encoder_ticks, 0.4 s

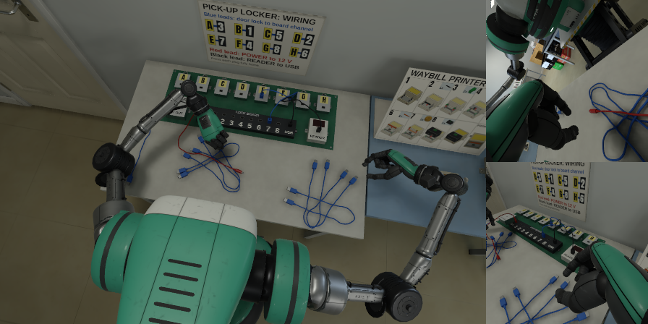R joints -1 73 35 88 121 -89 -11, 420 -435 221, -19 60 -78, 93 35 4, 11, tips 15 28 124, 15 66 125, 7 43 74, -10 40 66, -21 40 59. L joints 77 33 -59 82 121 -101 -110, 462 58 139, 0 -43 -90, 91 37 -18, 9, tips 15 -30 124, 15 -64 126, 6 -43 74, -10 -40 66, -21 -39 59. Torso joints 207. Base. Camera 98 -89 1061, 31 6 -95, 17 -98 0
2031,2875,2445,3051,3420,1035,1925,11,15,28,124,15,66,125,7,43,74,-10,40,66,-21,40,59,2919,2420,1378,2979,3424,898,791,9,15,-30,124,15,-64,126,6,-43,74,-10,-40,66,-21,-39,59,207,0,0,2048

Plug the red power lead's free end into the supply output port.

2031,2875,2444,3052,3420,1036,1925,12,15,28,124,15,66,125,7,44,74,-10,40,66,-21,39,59,2879,2366,1349,2999,3388,833,509,9,16,-29,124,15,-64,126,6,-43,74,-10,-40,66,-21,-39,59,208,0,0,2048
